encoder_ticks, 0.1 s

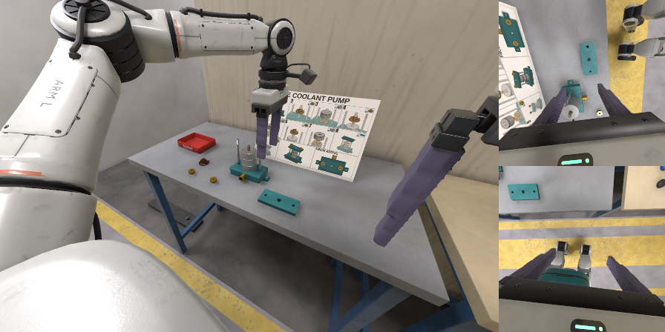R joints 125 24 -80 103 -52 104 -93, 318 -61 243, 0 0 -100, 0 -100 0, 128. L joints -45 143 51 77 125 -90 -52, 515 291 168, 0 1 -100, -98 -18 0, 78. Torso joints 280. Base. Camera 138 56 406, 64 52 -57, 63 -78 0
3473,2316,1139,3215,1456,3235,988,128,1531,3674,2624,2928,3465,1024,1461,78,280,0,0,2048

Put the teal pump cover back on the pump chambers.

3472,2317,1139,3216,1456,3234,989,128,1513,3686,2666,3012,3459,1056,1561,78,280,0,0,2048
